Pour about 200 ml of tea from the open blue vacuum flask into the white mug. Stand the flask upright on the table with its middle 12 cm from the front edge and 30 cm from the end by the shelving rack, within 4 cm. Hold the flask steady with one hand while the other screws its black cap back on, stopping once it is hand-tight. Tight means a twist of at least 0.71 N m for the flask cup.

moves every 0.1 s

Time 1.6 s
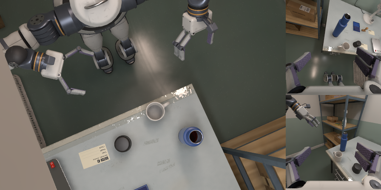C582 R454746302595526481481499402120e343769310 L542754325506580440416471454120e566747408

hold
R501503494500501501500 L501504495498502499500
R502508484501502503500 L502511486495504496500
R504514470503503506500 L504520475491506494500
R506521458504505509500 L505526467488508492500
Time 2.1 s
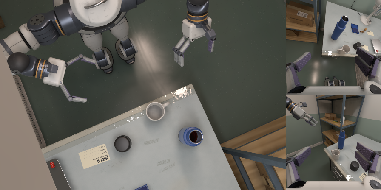C582 R455750294593531480478500402120e344769309 L543760318507574433412473461120e567749408

R507525452504506510500 L506529464486510491500
R506528450503507511500 L506531462485511490500
R505530451503508511500 L505530463484511490500
R504533453504508511500 L505530463484510490500
R504537457504508512500 L505530463484510491500
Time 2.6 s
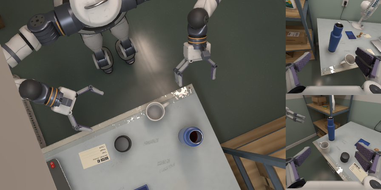C582 R458765269582550473468502405120e351768301 L546775298504554416403482483120e572759406

R502542460504509513500 L505530463484511491500
R501545465504509513500 L505530464485511490500
R500549469504509512500 L505531463485511490500
R500551474503507511500 L504535464486509491500
R501554479503506509500 L503541466488508493500
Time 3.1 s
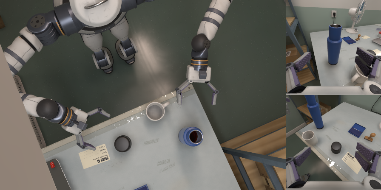C582 R458789253566568468456501410120e358769294 L549791279496533406400497503120e574767398

R503555485502504506500 L501540473491506495500
R504556491500503503500e504520495 L499535482
R504549496 L499522491
R503538498 L499510496
R502522499500500500500
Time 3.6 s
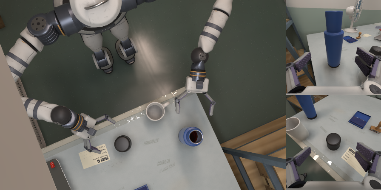C582 R460813250563570466453500412120e361776292 L548804272493527404400500507120e575776390

R501510501
R500502501
hold
hold
R507508495500500500497 L500503489500500500497
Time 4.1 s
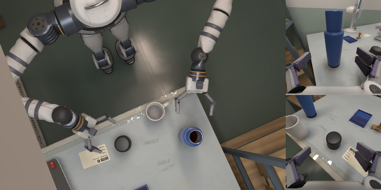C582 R460814250562571466453500412120e361777292 L548804272493527404400500507120e575776390

R515517491500500500491 L499506478500500500491e496496475
R522526487 L498510467e494496466
R524529486500500500486 L497510463500500500486e492498463
R523530487 L497512463e490501462
R521525488499501500497 L498508466500500500485e490504468
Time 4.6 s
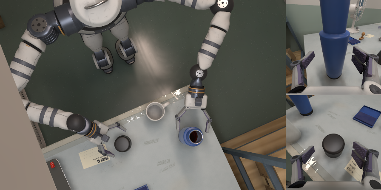C582 R471828243562571467453500412103e371781286 L547808255493528404400500508103e572775374

R519520490 L498507472
R516518492 L498507478
R509511495 L499504486
hold
L500500500
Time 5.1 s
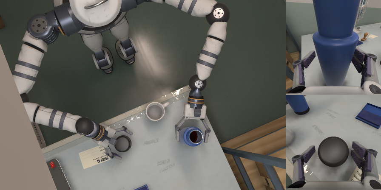C582 R477834240562571466453500412102e378784283 L547811247492528404400500508102e569777365

R500499500500500500460 L499500501500499500460
R500500499500500500460 L500500500500500500460
R500500499500500500460 L500500499500500500460
R500500500
R500500500500500500460
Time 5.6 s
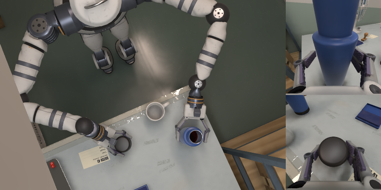C582 R477833240562571466452500412071e378784283 L547811247493528404400500507091e568778365

R500500500500500500460 L500500500500500500460
R500500500500500500490 L500500500500500500460
R500500500500500500490 L500500500500500500490
R500500500500500500490 L500500500500500500490
L500500500500500500490
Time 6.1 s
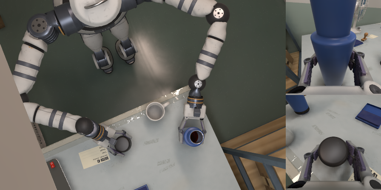C582 R477833240562571466452500412071e378784283 L547811247493528404400500507071e568778365

hold
hold
hold
hold
hold
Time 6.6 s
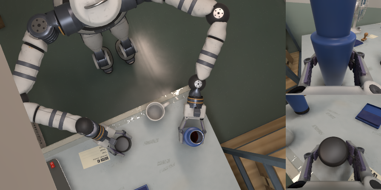C582 R477833240562571466452500412070e378784283 L547811247493528404400500507071e568778365

R500490500 L500489500
R500479500 L500479502500501498500
R500463501500499499500 L497472506499503493500
R498455502500498500500e498483501 L494477513499505487500
R496450503500496500500e496483502 L493486515498507484500
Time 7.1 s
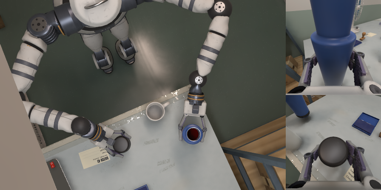C582 R476818241563571467454500411070e377778283 L545802250492528404401512512071e569769367

R493448505500494500500e495482503 L493494517498508482500
R489450508500491500500e491483505 L492501517498508482500
R486449510500489500500e492484505 L492501517498508482500
R484451512501487500500e492487505 L492502517498508482500
R483451513501486500500e493487505 L493501516498507482500
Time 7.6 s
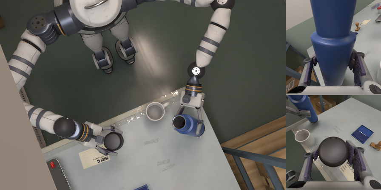C582 R470793245568571479470500405070e373770286 L542803259488528405413542523071e571767374

R482452514500485500500e495488504 L492502516499507482500
R482451514500485500500 L493501516498508482500
R482453513500485500500 L495503513498507482500
R483454513500485500500 L498506510498505482500
R486463510500488501500 L501507506497503482500
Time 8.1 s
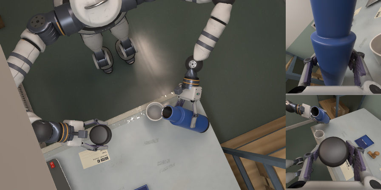C582 R461769252571570496495499400070e372763288 L539805266487529405433568530071e571764378

R490474508501491501500 L504509504497502483500
R495486504 L506511501497501484500
L507511499497501484500
L507510498497500485500
L506508499497500488500
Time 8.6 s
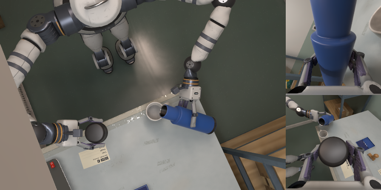C582 R459764253570571500501500400070e374760288 L542811265493526404455585526071e572767377

L503505500498500493500
Le499497498
hold
L500498500500500498500
hold
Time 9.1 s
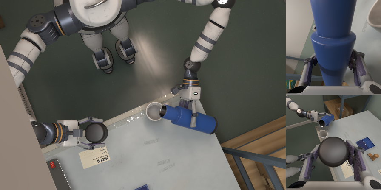C582 R459764253571571500501500400070e374760288 L543812265494525403458587525071e571767376

hold
L501498500498500494500
L503496500497500488500e500503499
L503495500497500486500e500503500
R500500501 L502494500497500486500
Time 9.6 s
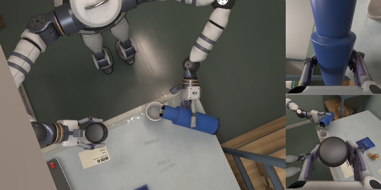C582 R459764253571571500501500400070e374761288 L544811265498522402472593522071e572768376

L501493500496500488500
L501496500497500489500
L501496500498500491500
L500496500499500492500e500501500
L499496500499500494500
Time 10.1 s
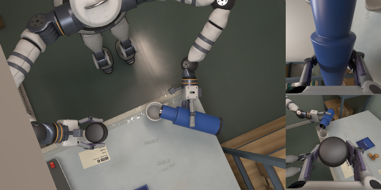C582 R459764253570571500501500400070e374760288 L544809265501518402487598518071e571768375

L500496500498500495500
L500495500498500496500
L499497501499500496500
hold
L500498500499500498500
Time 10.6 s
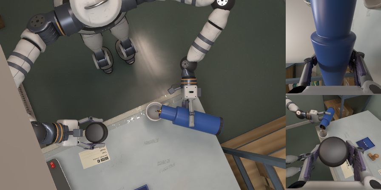C582 R459764253571571500501500400070e374760288 L544808265502516401493598516071e571768375

hold
L500499501500500499500
hold
hold
L500498500
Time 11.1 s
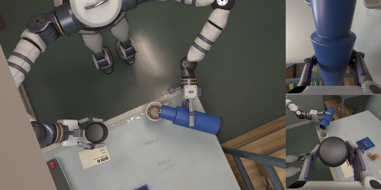C582 R459764253571571500501500400070e374760288 L544808265502516401493598516071e571768375

hold
hold
hold
hold
hold
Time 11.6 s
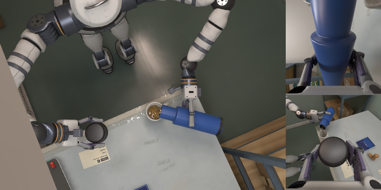C582 R459764253571571500501500400070e374760288 L544808265502516401493598516071e571768375

hold
hold
hold
L500498500499500498500
hold
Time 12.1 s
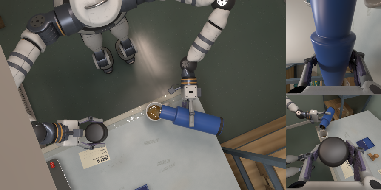C582 R459764253571571500501500400070e374760288 L544808265502516401494599515071e571768375

L499498501499500498500
L499498501500500498500
L500498501500500498500
L500498500500500498500
L500498500499500498500
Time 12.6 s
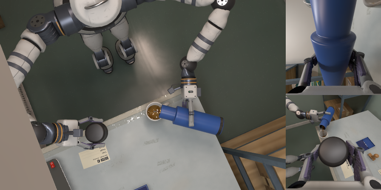C582 R459764253571571500501500400070e374760288 L544807265503515401497599515071e571768375

L499498500499500498500
L500498500499500498500
L499498501500500498500
L500498501500500498500
L499498500500500498500
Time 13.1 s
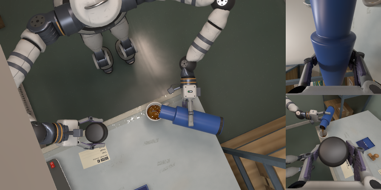C582 R459764253571571500501500400070e374760288 L544807265503515401499599515071e571767375

L500498500499500498500
hold
hold
hold
hold
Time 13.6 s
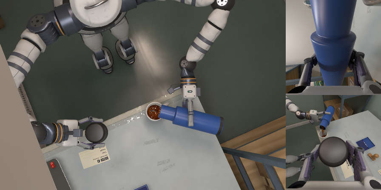C582 R459764253571571500501500400070e374760288 L544807265503514401500599514071e571767375

hold
hold
hold
hold
hold
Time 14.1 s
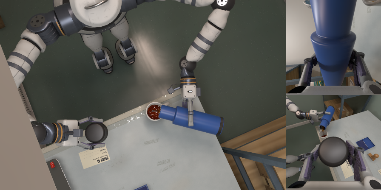C582 R459764253571571500501500400070e374760288 L544807265503514401500599514071e571767375

hold
L499498500500500499500
L499498500500500498500
hold
L500498501499500498500
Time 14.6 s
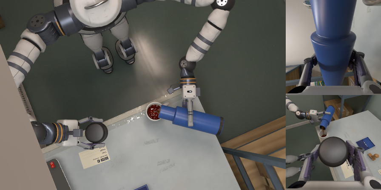C582 R459764253571571500501500400070e374760288 L544806265503514401502599514071e571767375

L500498501499500498500
L499498500499500497500
L499498500
L500498500500500498500
hold
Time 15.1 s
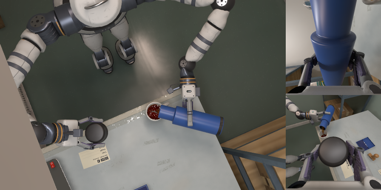C582 R459764253571571500501500400070e374760288 L544806265504513401505599513071e571767374

hold
hold
hold
hold
hold
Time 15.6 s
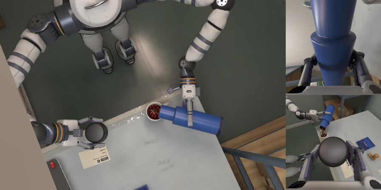C582 R459764253571571500501500400070e374760288 L544806265504513401505599513071e571767374

hold
hold
hold
hold
L499498500499500499500e501504502
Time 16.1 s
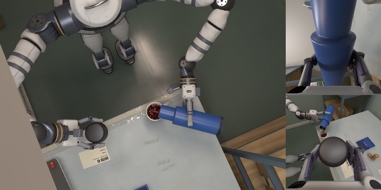C582 R459764253571571500501500400070e374760288 L544806265504513401505599513071e571767374

Le501506501
L500498501500500498500
Le502505504
L500500501500500498500
L499499500499500498500
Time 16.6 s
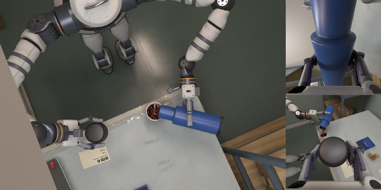C582 R459764253571571500500500400070e374761288 L544806265504512401508599513071e572770375

hold
R501500501
R508500504 L500500501500500502500
R517500507500501500500 L501502500501500505500
R522499509499502500500 L502504500502500508500
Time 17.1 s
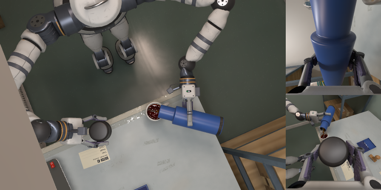C582 R463764255570571500500500400070e375760287 L544806265504513401504599513071e572770376

R520499508500502499500 L502505500503500510500
R512500506500501499500 L501506500503500513500
L501507500504500515500
L500507501504500517500
R500499500 L498506501504500518500
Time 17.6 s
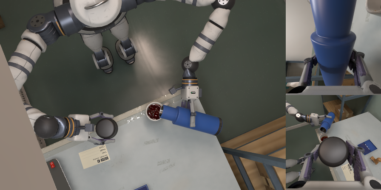C582 R468764257571571499498500400070e377759287 L544810265499520402478595520071e572772377

L496503502504500518500
L495499502504500518500
L494494502504500517500
L492490502505500518500
L490488501505500518500
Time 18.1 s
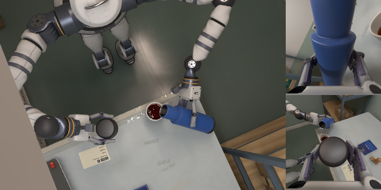C582 R468764257571570499498500400070e377759287 L541808266491527404447580528071e573771379

L488489499504501518500
L483491495504501517500
L479493492505502517500
L474494489505503517500
L472495486505503518500
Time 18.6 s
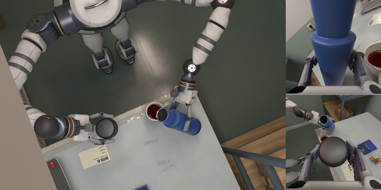C582 R468764257571571499498500400070e377759287 L531805262478531408426556537071e571768375

L470496485506503518500
L470496485506503517500
L470496485505503517500
L469496485505503517500
L470496485506503517500
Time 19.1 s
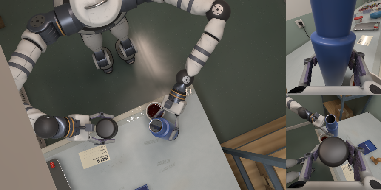C582 R468764257571571499498500400070e377759287 L515803254463531413415525546071e567767364

L469496486506503517500
L466500489505503517500
L463505495504502515500
L464512506503502509500e497524490
L469516515501501504500e500526496
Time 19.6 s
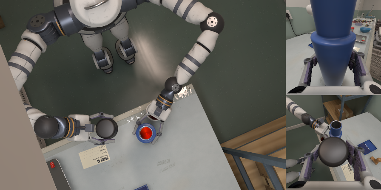C582 R468764257571571499498500400070e377759287 L498806252452528417413501550071e562774355

L480517514e502523501
L492514507e501517501
L498508502e500507500
R500501500
hold
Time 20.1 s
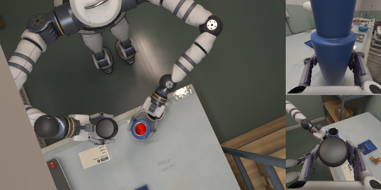C582 R468764257571571499498500400070e377759287 L494811254452528417414500550071e563781355

hold
hold
hold
hold
hold
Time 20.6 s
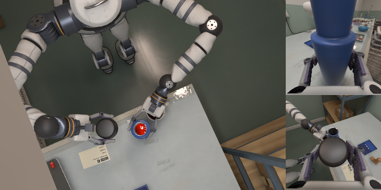C582 R468764257571571499498500400070e377759287 L494811254452528417414500550071e563781355

hold
R502500500
R511500500
R523501500
R535501500
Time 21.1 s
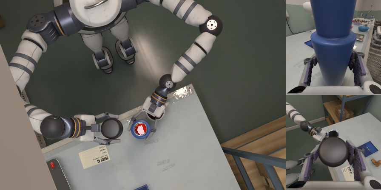C582 R474764257571571499499500400070e381758286 L494811254452528417414500550071e563781355

R543501500500501500500
R547500500
R546501500
R537505500
R525510500
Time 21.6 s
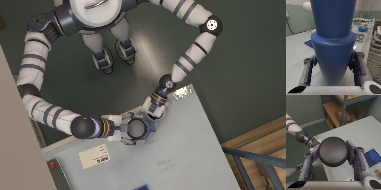C582 R495766257570571499498500400070e399755284 L494811254452527417414500550071e563781355

R512512500
R504512500
R500510500
R500508500
hold
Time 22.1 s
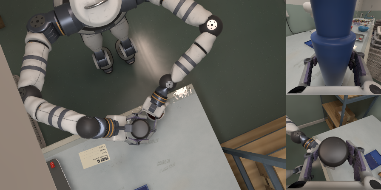C582 R497771257571571498498500400070e400757283 L494811254452528417414500550071e563781355

hold
hold
R500504501500498500500
R500508501500496500500
R500512500500494500500
